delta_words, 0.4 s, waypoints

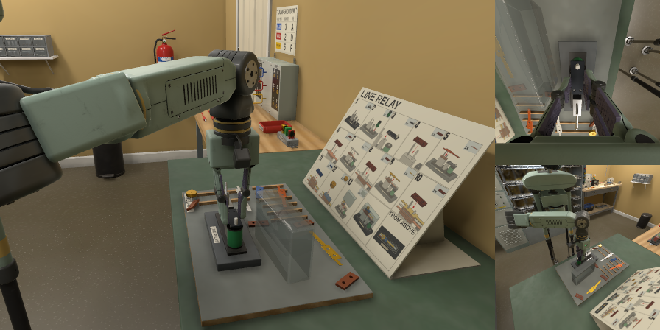R -23 318 585, 0 100 0, -97 0 -23, 21. Base. Camera 1266, 1 37 93, 100 -1 0

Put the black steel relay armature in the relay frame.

R up 3 away 1 tipaway 0 close 9 B500500500
